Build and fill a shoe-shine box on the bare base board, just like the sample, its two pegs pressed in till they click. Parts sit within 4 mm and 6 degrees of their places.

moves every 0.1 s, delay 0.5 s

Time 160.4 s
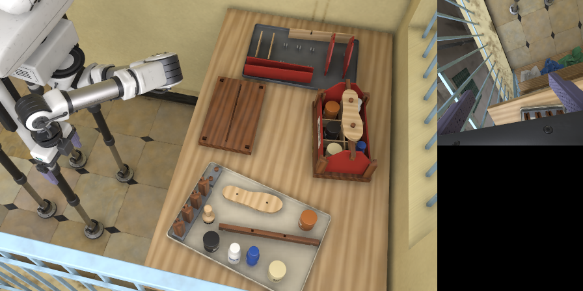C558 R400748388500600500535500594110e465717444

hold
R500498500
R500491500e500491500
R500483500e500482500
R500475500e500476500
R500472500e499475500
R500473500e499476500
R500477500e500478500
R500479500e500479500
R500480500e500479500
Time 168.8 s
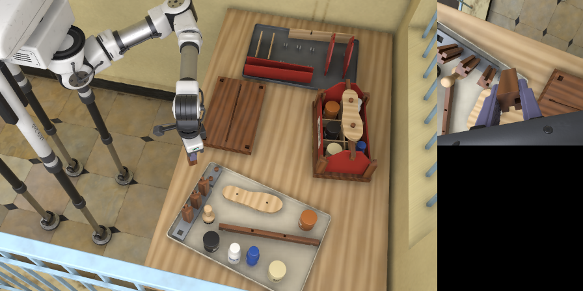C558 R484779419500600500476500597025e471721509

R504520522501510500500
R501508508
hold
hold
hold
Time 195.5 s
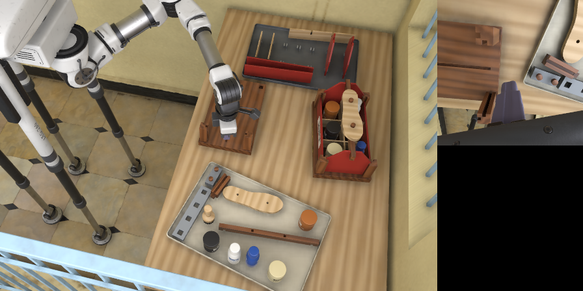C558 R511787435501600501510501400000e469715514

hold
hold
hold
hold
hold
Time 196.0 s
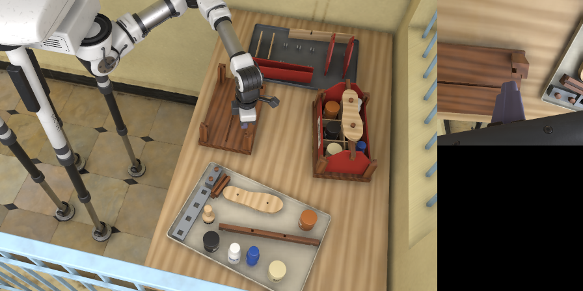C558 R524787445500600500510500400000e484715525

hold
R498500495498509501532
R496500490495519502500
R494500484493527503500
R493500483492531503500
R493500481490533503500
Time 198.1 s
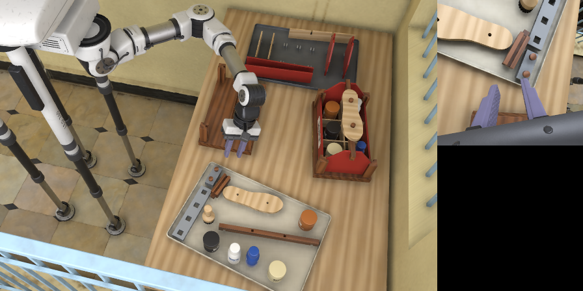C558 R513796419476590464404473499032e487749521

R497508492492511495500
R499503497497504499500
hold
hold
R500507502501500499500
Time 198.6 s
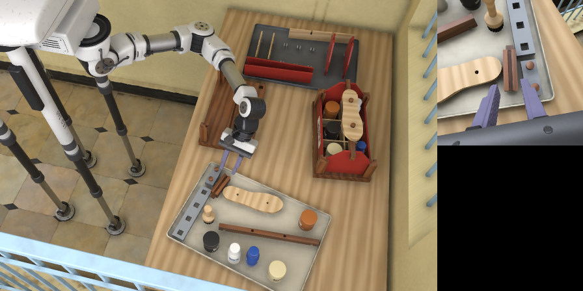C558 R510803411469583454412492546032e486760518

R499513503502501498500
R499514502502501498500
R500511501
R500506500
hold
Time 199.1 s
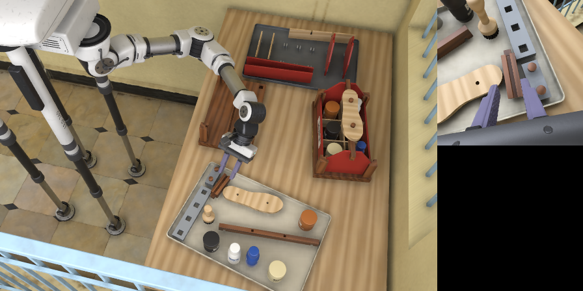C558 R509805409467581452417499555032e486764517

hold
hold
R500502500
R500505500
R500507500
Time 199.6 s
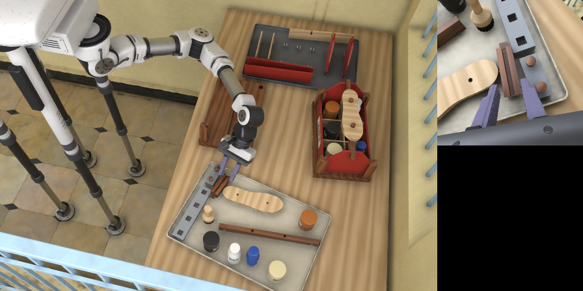C558 R509810410468583454417500556032e485765517

R500506500
R500506501
R500506501
R501506500
R500506500
R500505500
hold
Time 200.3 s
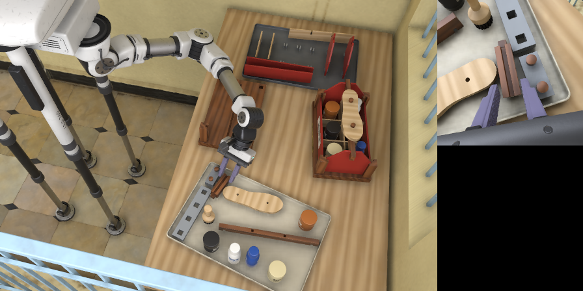C558 R509813410468583454417500556032e485766517

hold
hold
R499500500501500500468
hold
hold
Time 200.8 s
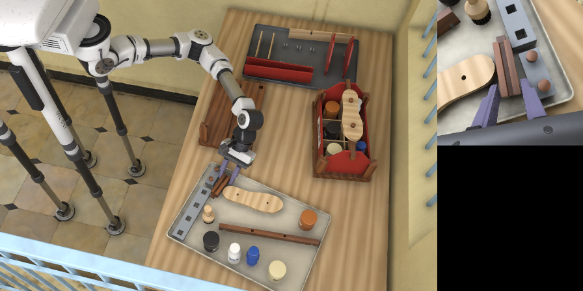C558 R509816410468583454417500556032e485767517

hold
hold
hold
hold
hold
R500485500
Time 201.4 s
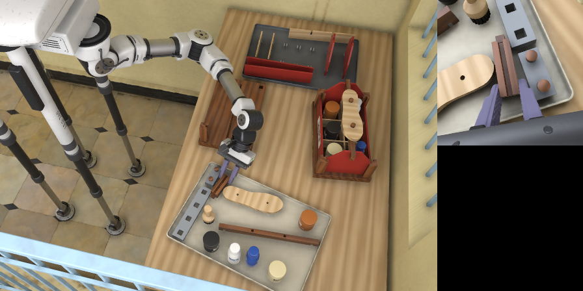C558 R509816410468583455417499556025e485767517

R501471500500498501500
R505465501502491505500
R508469503504483510500
R512476504505477514500
R513482504505474516500e499496504
R514485504506473517500
R514486505506473517500
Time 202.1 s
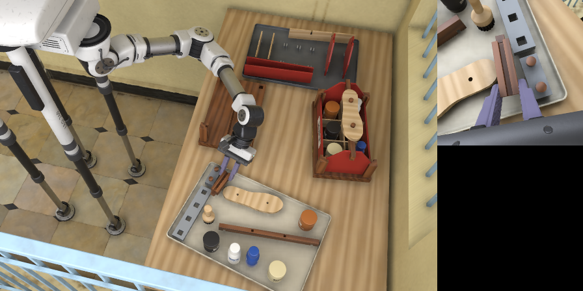C558 R509807410469583454415497552025e486762518

R514487505506473517500
R514489505506474518500
R513492505506474519500
R513495505506474519500
R513498504506474519500
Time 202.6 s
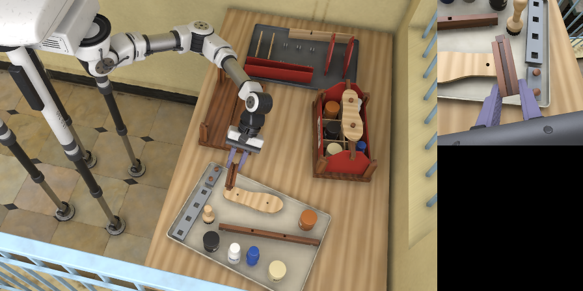C558 R516797412468579448406468509025e486758520

R514499504506475519500
R514500504506476519500
R514501505506476520500
R513501505506476520500
R513501505506476521500
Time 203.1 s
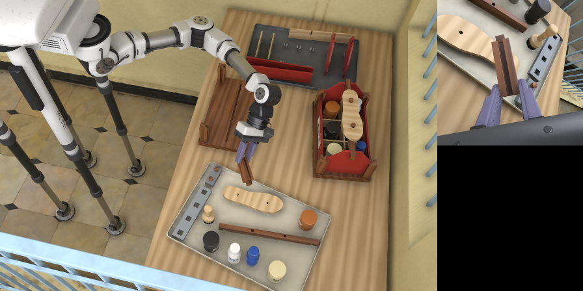C558 R523793414469575442427442463025e486754521

R514501505506476521500
R514501505506476521500
R513501504506477522500
R513501504506477522500
R513501504506478522500
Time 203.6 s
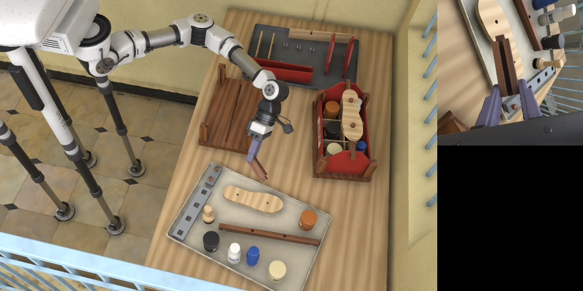C558 R530793417470571436474430434025e487752522

R514501505506478523500
R514501505505478523500
R514501505505478523500
R514501505506479523500
R514500505506479524500
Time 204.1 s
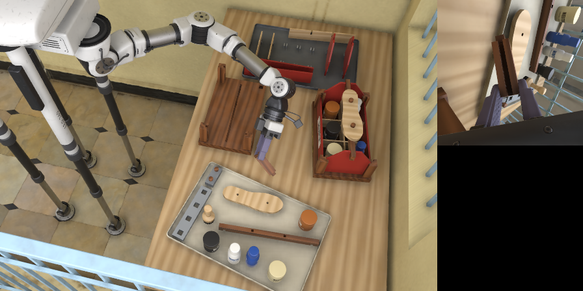C558 R537794419470567431530438427025e487750521

R513501505505479525500
R513501505505480524500
R512501504504483521500
R510501503504486517500
R505500502502492510500
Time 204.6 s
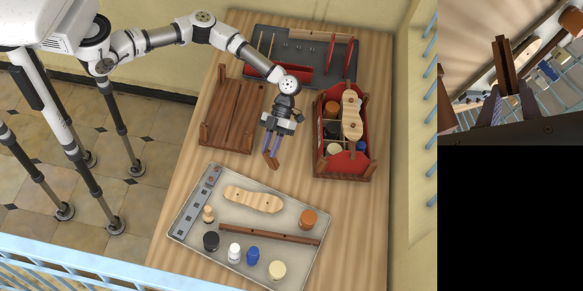C558 R543794421471562427572464441025e488748520

R502499501501497504500
R500500500
hold
hold
hold
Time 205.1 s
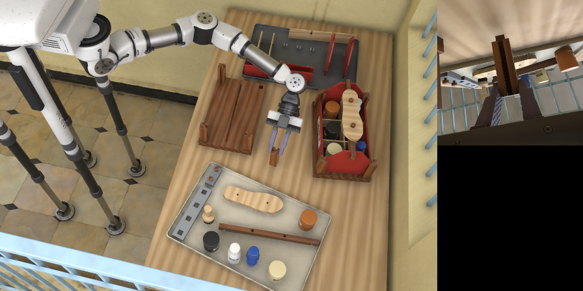C558 R549795423472558423594499465025e490747517

R500505500
R500510500499500501500
R500509500
hold
hold
hold
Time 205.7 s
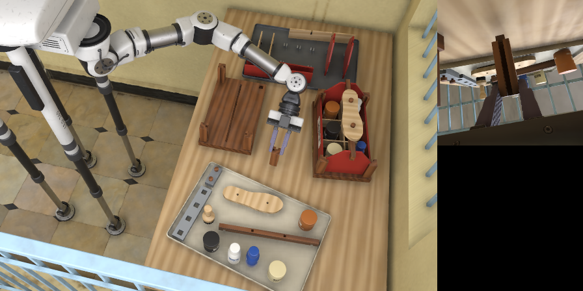C558 R549795423472557423594500466025e490747517

R500503500
R500505500
R500505500
hold
hold
R500500500
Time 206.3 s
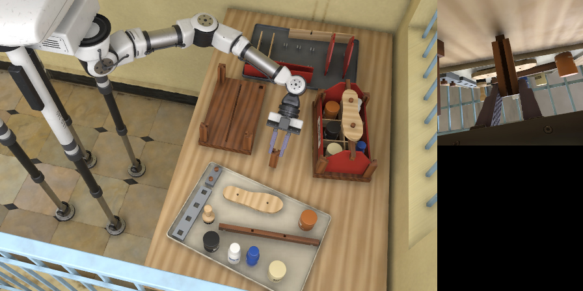C558 R549797423472557423594501466025e490749516

hold
hold
hold
hold
hold
R500500500500500500513
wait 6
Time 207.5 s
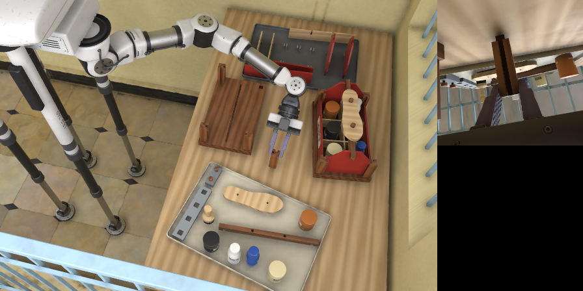C558 R549798423472556422594501466025e490749516

hold
R503493509
R506486519
R510481527
R509482526
R507488517
R502495506
hold
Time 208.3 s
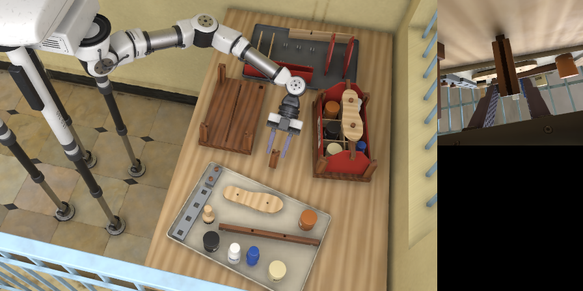C558 R550797426472556422594501466038e489748518

hold
R500487500501502498500
R500476499502504495500
R499480496504509486500
R498495494507514479500
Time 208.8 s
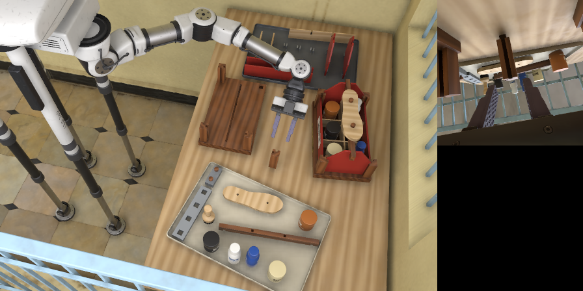C558 R553791434472556422594501466038e489745520

R498503493509518475500
R497504493510520475500
R497505493510521476500
R498505493510522478500
R498505494511523480500
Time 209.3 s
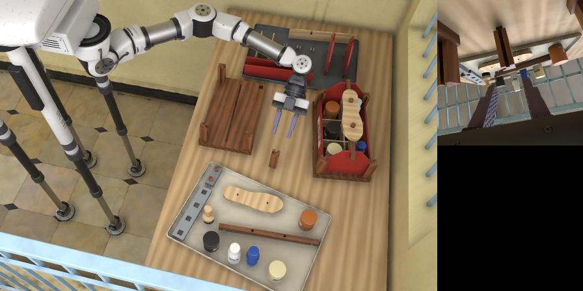C558 R552784433473563427590490458038e489738519

R498504495512524481500
R498503494512525482500
R498504494513526483500
R498504494513526485500
R498503494514527486500
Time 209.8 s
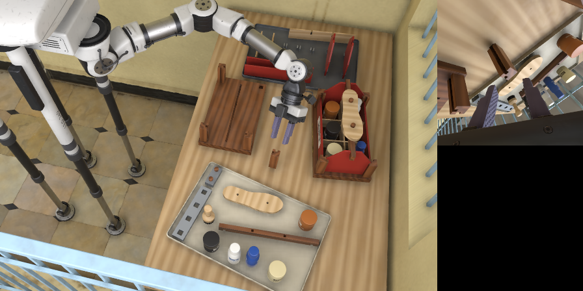C558 R551787430481584449559468426038e492730515

R498503495514527488500
R498502495515527490500
R499502495513524492500
R499501496511520494500
R499501498507511497500
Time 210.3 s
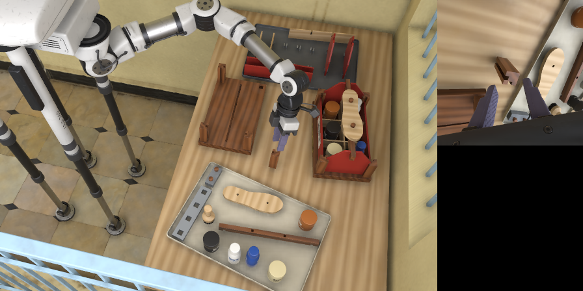C558 R550788427491596475510476403038e494722506

R500500500503504499500
hold
R500500500
R500503499
R500516499
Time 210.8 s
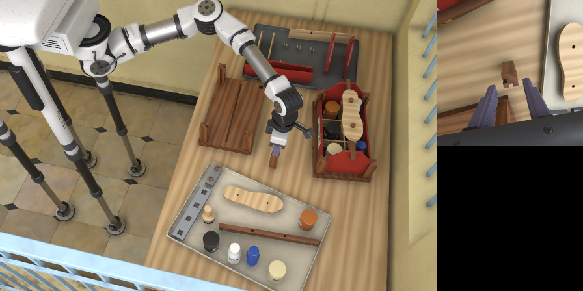C558 R550789424500600499467500406038e496717496

R500530500
R500535500
R500531500
R500518500
hold
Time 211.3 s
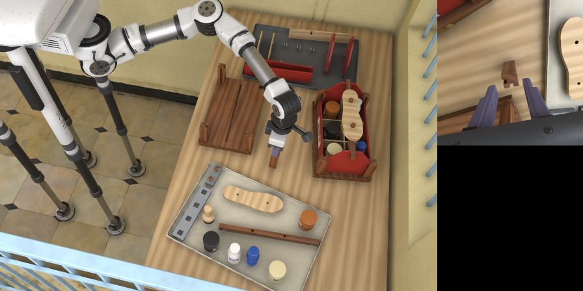C558 R550790424501600501466501406038e496718496

hold
R500500500
R500500500500500500462
hold
hold
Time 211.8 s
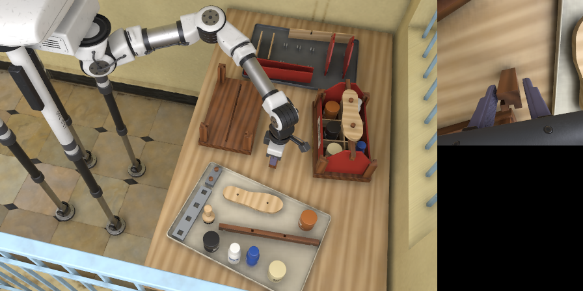C558 R550804424501600501466501406038e497724495

hold
hold
hold
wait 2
R500489500
R500477504500498500500
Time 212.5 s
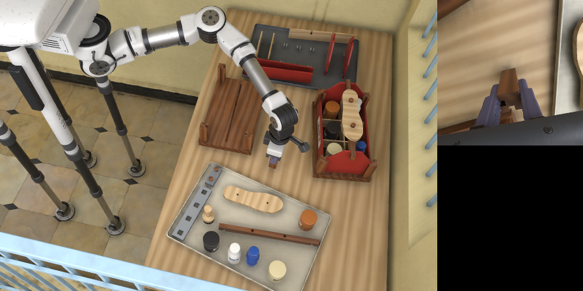C558 R550804424501600501466501406026e497724495

R498472521500488500500
R496476540499476500500
R496482555499468500500
R495487561500465501500
R495492562500464501500
R495494563500463501500
R495497563500463501500
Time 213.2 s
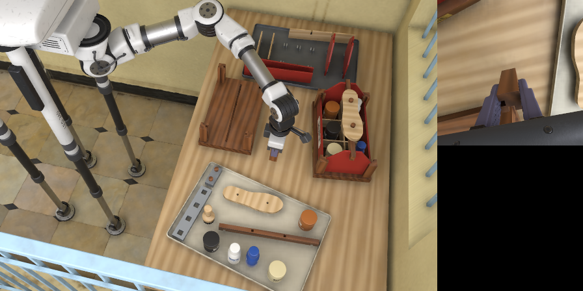C558 R549794432501600500482501402026e494717503

R495499563500463500500
R494503563501463500500
R495505564501463500500e474504533
R495507563500464501500e474509532
R496508562500465500500e475506527
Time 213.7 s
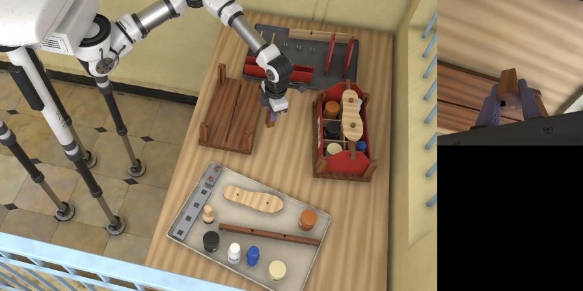C558 R547790464501600500544499410026e482710524

R496511554500469500500
R496513543500475500500
R498510524500485500500
R500504510
hold
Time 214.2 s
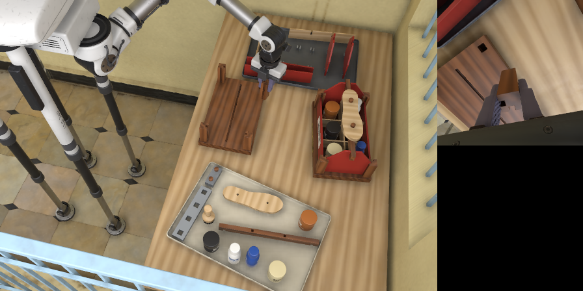C558 R545792493500600500587500450026e471710538

hold
hold
R500501499
R500503498
R500506499
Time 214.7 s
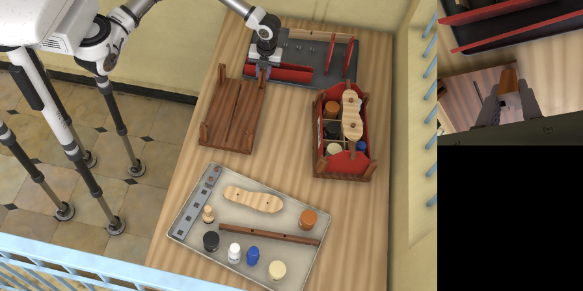C558 R544796508501600500598499478026e464711544

R500506500
R500506500
R500506500
R500507500
R500506500
R500504500
hold
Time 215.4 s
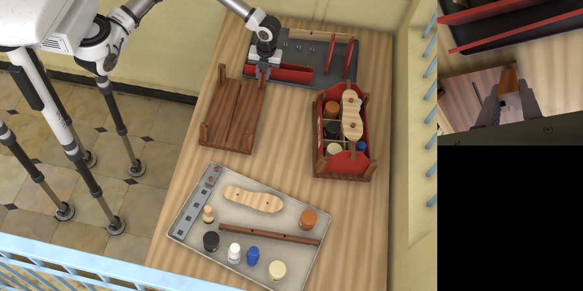C558 R544798508501600500598499478026e465712544

hold
R500501500500500501510
hold
hold
hold
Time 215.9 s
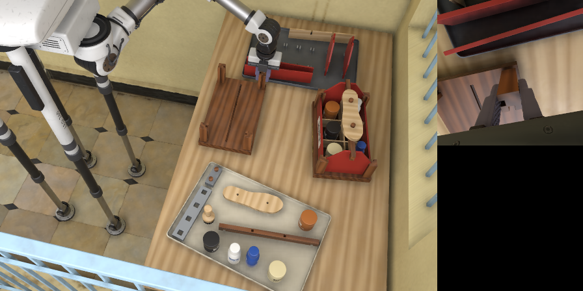C558 R544801508501600500597499478026e465713544

hold
hold
R500486500
R500471500
R500464500
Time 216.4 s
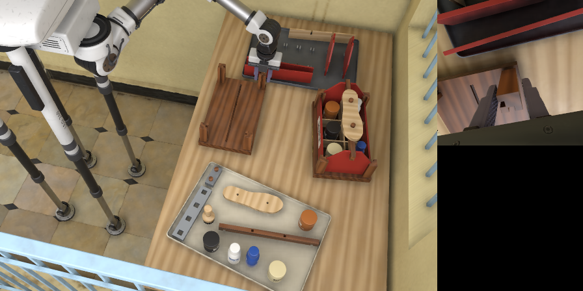C558 R544801508500600500597500478036e466713544

R500468499e493491502
R500481500e495498503
R500493500
hold
hold
B501501500
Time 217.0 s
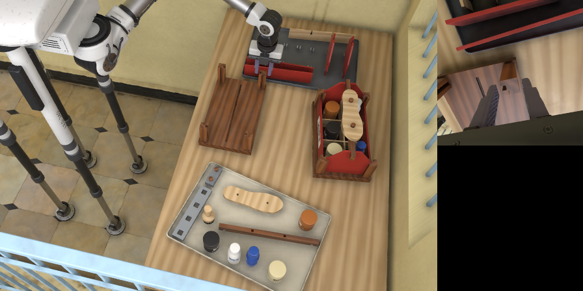C558 R544789507500600501597500478036e463708543

B503506500
B507512500
B511519500
B514525500
B517531500
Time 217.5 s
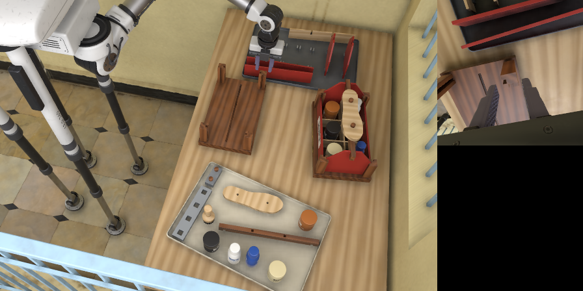C558 R544787507500600500598500478036e463708544

B519536500
B522539500
B523541499
B524543499
B524544499
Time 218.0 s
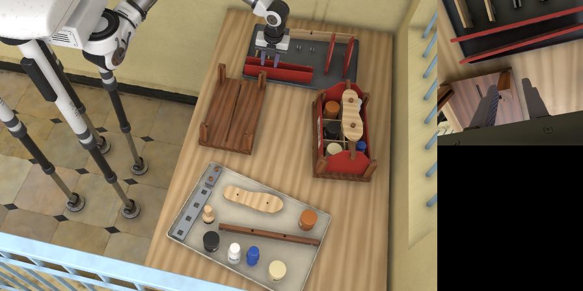C558 R551787516500600501598500478036e471708552

B525544500
B524542500
B522539500
B520536500
B517532500
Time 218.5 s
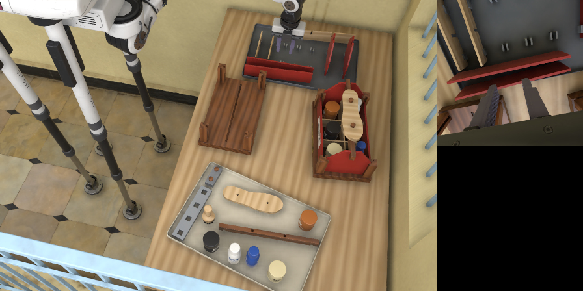C558 R568787534500600500597500478036e487708570

B515526500
B511520500
B508514500
B504508500
hold
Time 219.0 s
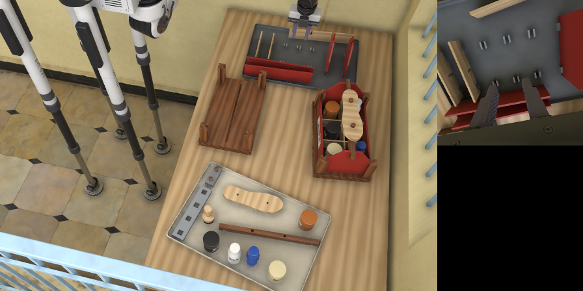C558 R583787551500600500597500478036e502708587

hold
R501499500500502500484
R505500505500511500500
R511500510500522500500
R515501514500531500500
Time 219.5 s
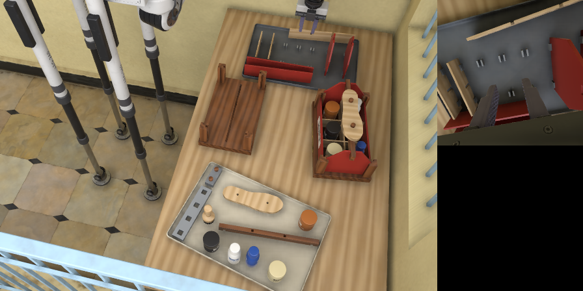C558 R588787556500600500597500478036e507708593

R518501516500536500500
R518504516500538500500
R519506516500539499500
R518510516500539499500
R518513516500539499500
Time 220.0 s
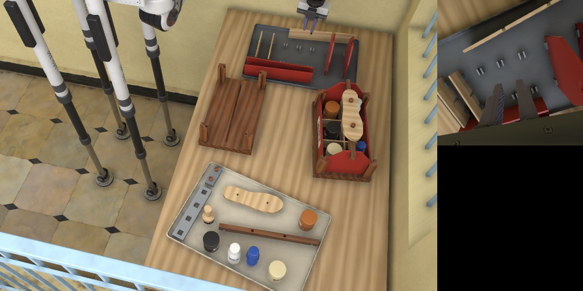C558 R591787559500600500588500453020e509711592

R518517516500539500500
R518519517500538500500
R516518514500534500500
R513515512500527499500
R508509507500516499500
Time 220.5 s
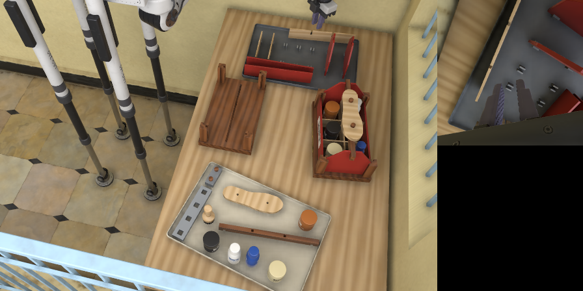C558 R600790567500600500545500411020e513718591

hold
hold
R500499500501500500500
R500502500
R500514500
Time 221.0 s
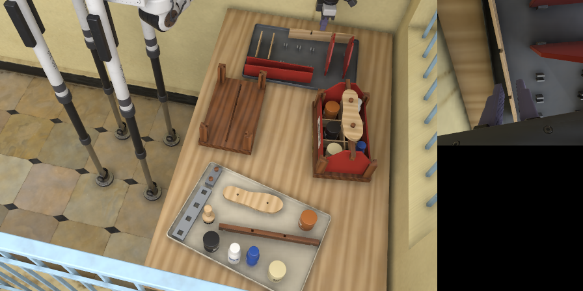C558 R608798574500600500488500401020e519728587

R500526500
R500530500
R501526500
R500515501
R500506500
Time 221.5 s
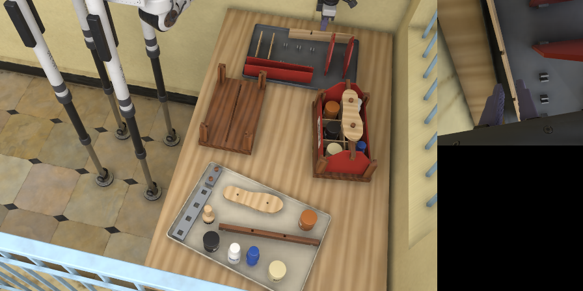C558 R608800574500600501487501401020e519729587

hold
hold
R500500500500500500480
hold
hold
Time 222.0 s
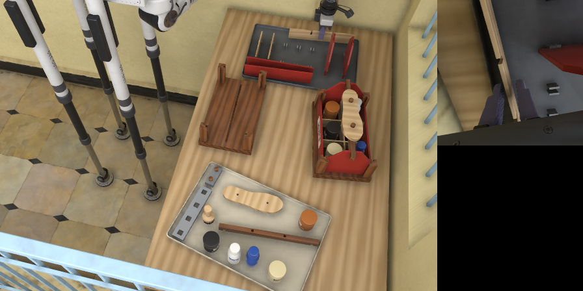C558 R608811574500600501487501401020e520734586

hold
hold
hold
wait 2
R500489500
R500476500
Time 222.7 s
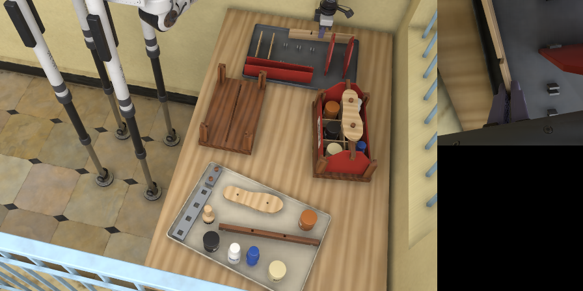C558 R608811574500600501487501401005e520734586

R498459498500501499500
R494448494500503500500
R486442484500508500500
R477444475500512501500
R470449469500516500500
R467455466499517500500
R461471460499520501500
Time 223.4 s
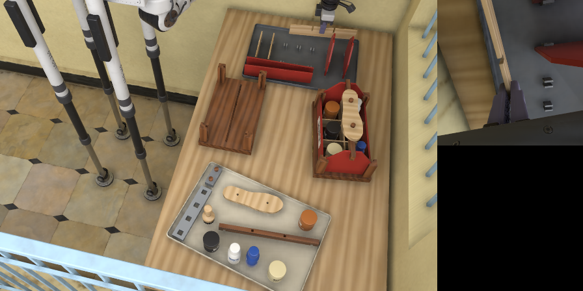C558 R608799574501600501486501401004e518726588

R456489454500523501500
R454502450500525501500
R453506450499525501500
R453508450499525501500
R453510450500525501500
